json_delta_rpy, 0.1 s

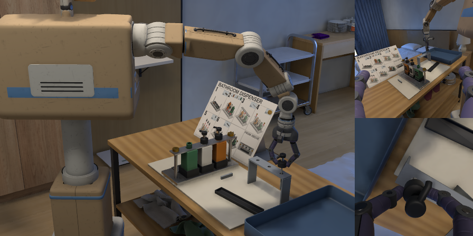R 105 -730 991, 0 0 -100, 46 89 0, 27, tips 0 -21 145, 0 23 146. L 364 151 1261, -13 -99 -7, -99 14 -7, 126, tips 0 75 146, 0 -74 147. Base. Camera -1429 -368 1784, 93 2 -37, 2 -100 0

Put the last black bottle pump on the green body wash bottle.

{"right": {"position": {"x": -0.1, "y": 0.0, "z": 18.8}, "grip": 0.10}}
